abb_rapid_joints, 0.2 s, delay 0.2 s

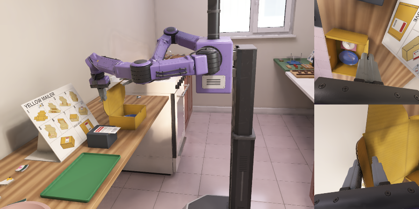R joints 111 28 58 120 -127 -89 50, 572 -67 1083, 91 0 -42, -42 2 -91, 26. L joints 85 26 99 63 -51 -105 -21, 622 125 1036, -3 -24 -97, 100 -2 -3, 2. Torso joints 826. Base. Camera 34 1479 1439, 20 -93 -30, -98 -20 -5
T_ROB_R: MoveAbsJ [110.7,28.3,58.2,119.5,-127.5,-88.8,50.3], vmax, fine, tool0;
T_ROB_R: g_MoveTo 25.8;
T_ROB_L: MoveAbsJ [84.7,26.3,98.9,62.9,-51.4,-105.3,-21.5], vmax, fine, tool0;
T_ROB_L: g_MoveTo 1.9;
Set_torso [825.5];
Set_base [0.0,0.0,0.0];

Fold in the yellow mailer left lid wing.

T_ROB_R: MoveAbsJ [118.1,34.4,66.1,114.8,-96.9,-73.2,20.6], vmax, fine, tool0;
T_ROB_R: g_MoveTo 33.4;
T_ROB_L: MoveAbsJ [84.8,26.1,98.9,62.6,-51.2,-105.6,-21.4], vmax, fine, tool0;
T_ROB_L: g_MoveTo 0.0;
